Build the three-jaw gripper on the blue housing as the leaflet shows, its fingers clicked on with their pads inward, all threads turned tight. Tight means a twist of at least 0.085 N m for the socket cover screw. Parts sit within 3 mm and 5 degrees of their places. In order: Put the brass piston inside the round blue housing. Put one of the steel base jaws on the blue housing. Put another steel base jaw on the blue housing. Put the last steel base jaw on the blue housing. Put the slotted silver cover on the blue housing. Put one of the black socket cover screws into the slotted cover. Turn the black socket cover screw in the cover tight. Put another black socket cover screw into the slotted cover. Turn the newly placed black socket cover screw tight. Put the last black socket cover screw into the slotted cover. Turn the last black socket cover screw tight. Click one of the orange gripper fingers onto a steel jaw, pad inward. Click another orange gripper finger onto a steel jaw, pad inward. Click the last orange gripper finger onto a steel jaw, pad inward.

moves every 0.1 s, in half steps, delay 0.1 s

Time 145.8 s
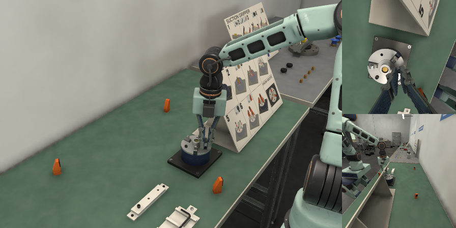C533 R528659456499600500597501474008e600549424

R500500497500552497500
hold
hold
R502500499500520500500e501500502
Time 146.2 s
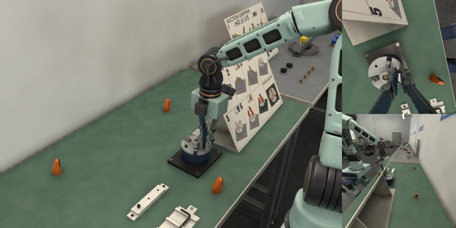C533 R529659456500600500575500434008e596546419

R502500499498540501500e505502503
R502500499498546501500
R502500499500548500500e499500498
R500500497499548498500e502504506
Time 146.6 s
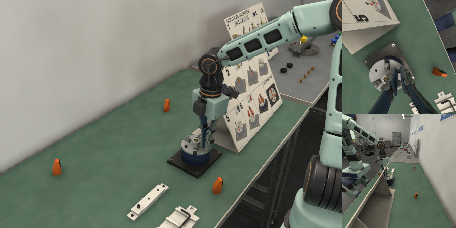C533 R529659456499600500557500418008e596545418

R502500499499548498500
R502500499500548500500
R502500499500544500500
R500500500500534500500
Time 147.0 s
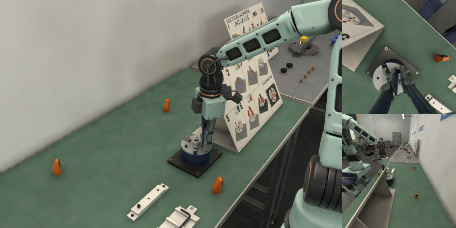C533 R529659456500600500523500403008e594545417

R500500500499522498500
R500500500500490500500
hold
hold
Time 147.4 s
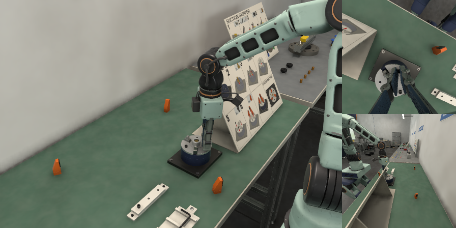C533 R529659456500600500512500401008e593544416

hold
hold
R503500500500498500510
R506500500500498500505
hold
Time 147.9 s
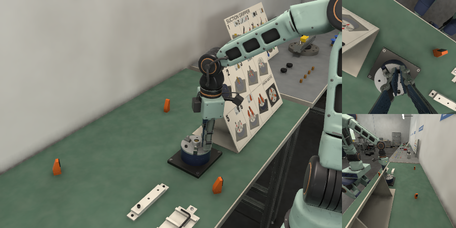C533 R529659456499600500515500401011e593544416

hold
hold
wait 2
R500480500
R497462497500496500500e508492482
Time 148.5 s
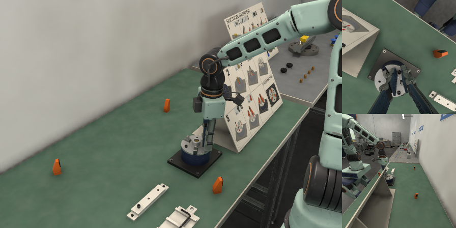C533 R529659456500600500515500401013e593544415

R483460483500472500500e522504505
R466468466500446500504e531522536
R449482449500424500500e517528551
R435494437500412500504e492528552
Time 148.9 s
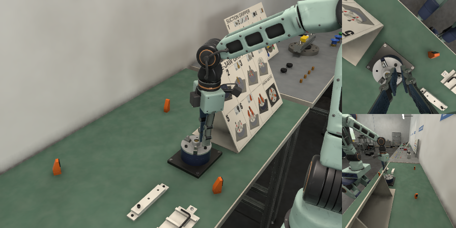C533 R526651452499600500536501407015e598545416

R427504431500406500500
R428510428500404500500
R429514429500406500500
R430516431500408500504e440542556
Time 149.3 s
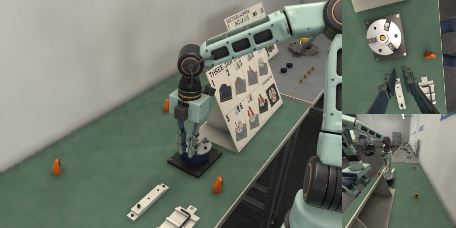C533 R510651438500600501588500452019e593551428

R430520431498406501500
R430522431498406501500
R430526431498404501500
R433528434500408500503
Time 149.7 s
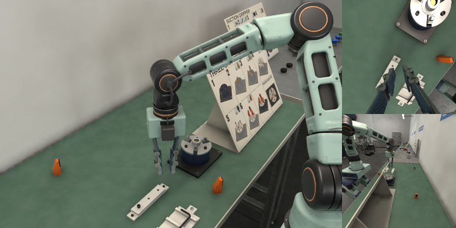C533 R493656420500600500595500531023e572563440

R439530439500418503500e419552522
R447530448500430503500
R464528465500460503500
R479524479
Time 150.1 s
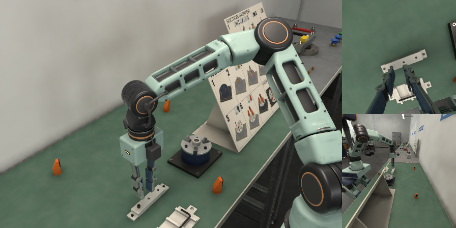C533 R481662409500600500565500576026e559571443

R491512489
hold
R500500500500500500500
hold
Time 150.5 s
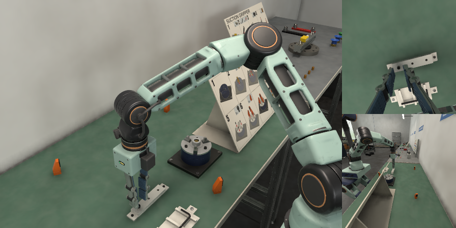C533 R478665406500600500561500579026e555573443

hold
R498518501498500501494
R498534501
R498528501
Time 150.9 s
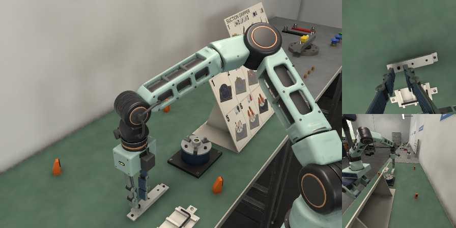C533 R478668406500600500561500579023e554575444

R500512500500502500500
R500504500
hold
R500500500
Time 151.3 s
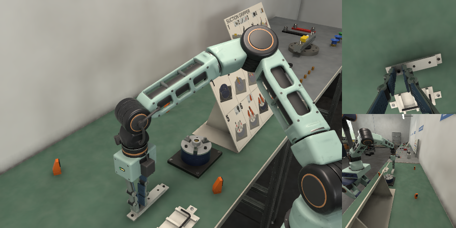C533 R478671406500600500561500579020e553575444

R500500500500500500481
hold
hold
hold
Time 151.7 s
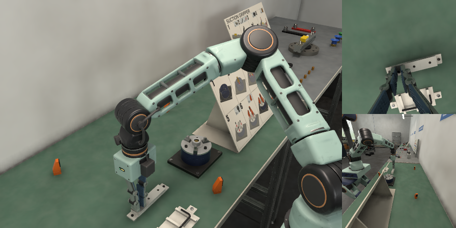C533 R478671406500600500561500579009e553575444

hold
hold
hold
hold
R500472500
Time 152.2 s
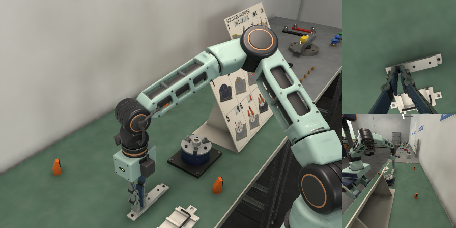C533 R478671406500600500561500579008e553575444

R503446503500494500500e517486498
R515440521500464500500e532498512
R528450542500432500500e546512526
R541460560500414500500e558524537
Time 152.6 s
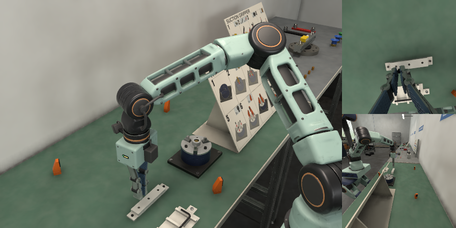C533 R480660409499600500545500589008e558573444

R550470570500408500500e565532542
R552476576502404499500e568538542
R552480576502402499500e565542536
R554484578502402499500e564546532
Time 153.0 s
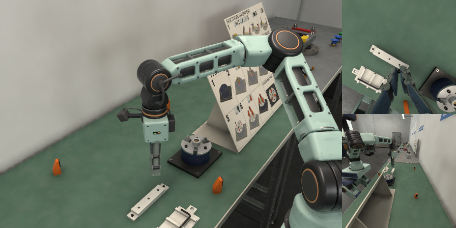C533 R492653427499600500468500595008e576582455

R555488579502404499500e562548529
R552490579502404499500e558546524
R551490578502406499500e554546520
R554492578502404499500
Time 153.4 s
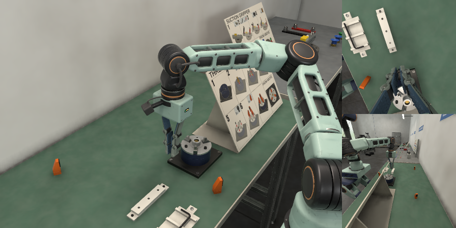C533 R504650444499600499413500549008e590593461

R554496578503404500500e558520503
R552498579503402500500e556512497
R554500578502406499500e553498491
R548508572502422499500e549480484
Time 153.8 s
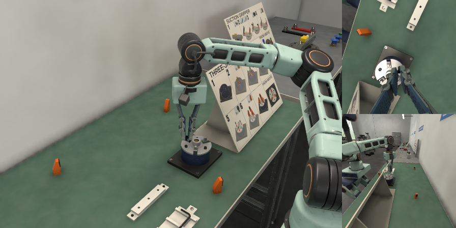C533 R515649459499600499401499487008e599597461

R542512561502442499500e541486486
R530520541503466500500
R514526520
R502522506
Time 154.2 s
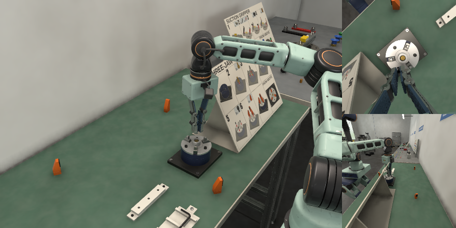C533 R523653470499600500412499453008e608596459

R498512501
R499504498
hold
R500500500
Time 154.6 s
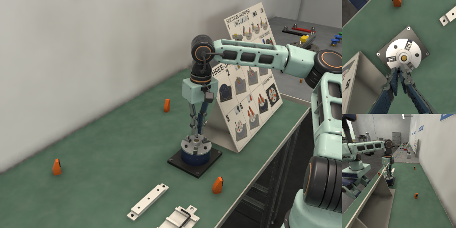C533 R523655471500600500412500453008e609597459

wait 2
R500504500
R500506500
R500506500
R500506500
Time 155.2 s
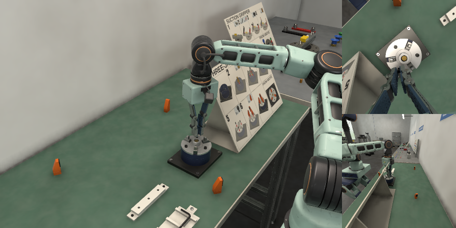C533 R523656471500600500412500453008e609598459

R500506500
R500508500
R500510500
R500510500
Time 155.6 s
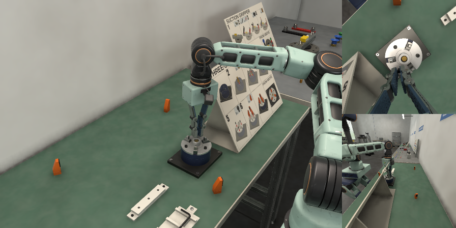C533 R523658471500600500412500453008e609598460

hold
R501506502
hold
R500500500
hold
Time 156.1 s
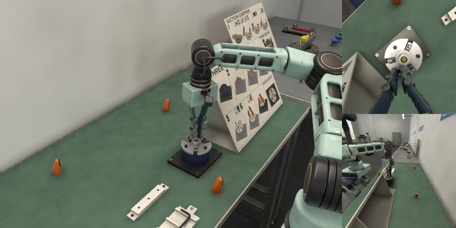C533 R522658471500600500412500453008e609599460

hold
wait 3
R501502502499542498500
R501502502499586498500
R501504502499602498500e502472490
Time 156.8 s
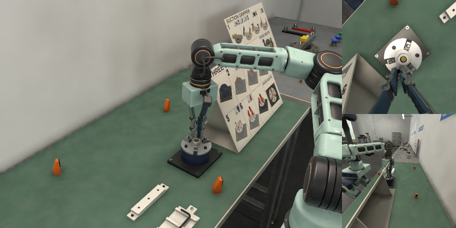C533 R522658471500600500407500464008e609597459

R503504500499602498500
R503504500499602498500
R503504500499602498500e498470486
R503504500500602497500
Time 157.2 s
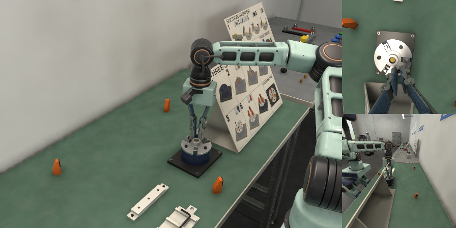C533 R522658471500600499408500540008e609590456

R503504500500602497500
R503504500500602497500e496464483
R503504500499604498500
R503504500499602498500
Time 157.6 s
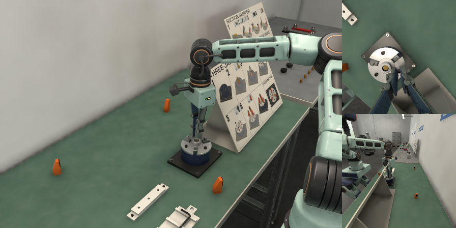C533 R522658471500600499464500593008e608582453

R503504500500602497500e490464479
R503504500500600497500
R503504500500602497500
R503504500500604497500
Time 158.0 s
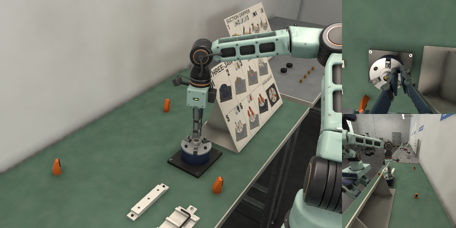C533 R522658471500600499539501592008e606574448

R503504500499596498500e483466477
R503504500499560498500
hold
hold
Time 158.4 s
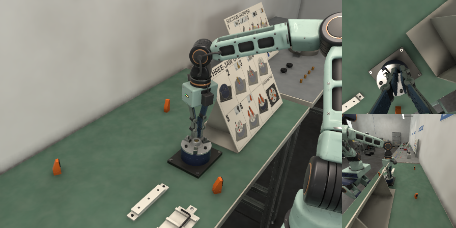C533 R522658471500600499587501550008e603567443

hold
R500500500500500500500
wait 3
R500500500500500500510
R500500500500500500505
hold
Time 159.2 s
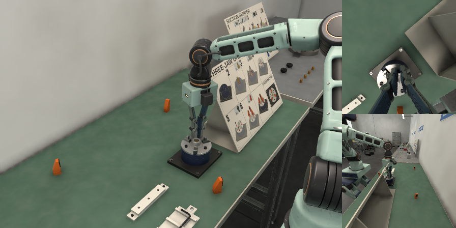C533 R522658471500600499588501548010e603566443

hold
R500496500
R501484502
R501478502502484499500
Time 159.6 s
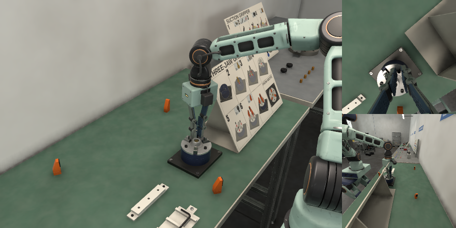C533 R523658471500600499587501548014e603566443

R500484500502444499500
R500494500500410500503
R500500500498398501500e516544531
R500500500500396500500
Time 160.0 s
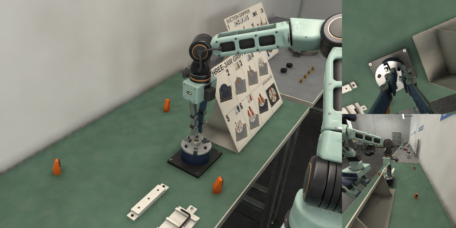C533 R523655471500600500563500578014e605569445

R500500500500398500500
R499500498500398500500e509544526
R500500500500398500500
R500502500500396500500
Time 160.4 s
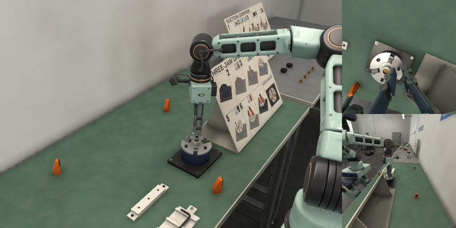C533 R523654471500600500480500598017e608581452

R500500500498398501500
R500500500498398501500
R500500500501398502500e503540519
R499502498501398502500
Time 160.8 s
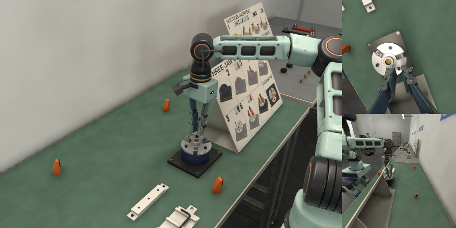C533 R523654471500600499416500555017e609589456

R500502500500398500500
R500500500500396500500
R500500500500396500500e495536515
R500500500500414500500
